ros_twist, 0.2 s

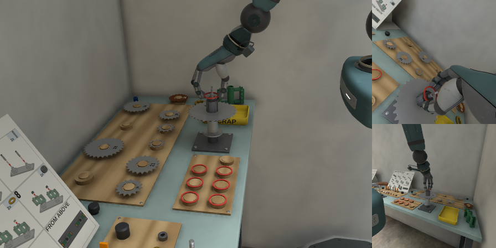R 494 1 155, 1 -1 -100, 100 -2 1, 37, tips 15 21 124, 24 73 125, 6 73 125. Base. Camera 333 951 533, 22 -87 -44, -97 -22 -5

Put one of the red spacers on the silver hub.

twist: {linear: {x: 0.001, y: -0.001, z: -0.020}, angular: {x: 0.00, y: 0.00, z: 0.00}}
gripper: {position: 0.022}
thumb: {thumb_x: 0.005, thumb_y: 0.014, thumb_z: -0.006}
index: {index_x: -0.004, index_y: -0.005, index_z: -0.004}
middle: {middle_x: 0.000, middle_y: -0.005, middle_z: -0.002}
cmd_vel: {linear: {x: 0.000, y: 0.000}, angular: {z: 0.00}}
